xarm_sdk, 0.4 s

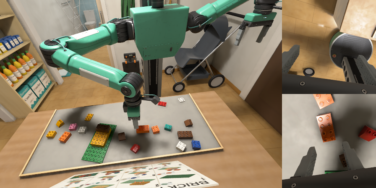R 574 -238 86, 0 0 -100, 98 -18 0, 50. L 398 370 319, 0 0 -100, 0 -100 0, 110. Base. Camera 954 -251 567, -76 9 -65, 17 98 -7
right.set_servo_cartesian([573.9, -238.5, 85.8, 179.8, 0.0, 79.8])
right.set_gripper_position(389)
left.set_servo_cartesian([397.9, 369.9, 319.2, 179.9, 0.1, 0.0])
left.set_gripper_position(850)
base.move(0.0, 0.0, 0.0)

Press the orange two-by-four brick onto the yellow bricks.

right.set_servo_cartesian([577.4, -212.7, 65.7, 179.6, -0.4, 81.3])
left.set_servo_cartesian([397.9, 369.9, 319.6, 180.0, 0.1, 0.0])
base.move(0.0, 0.1, 0.0)
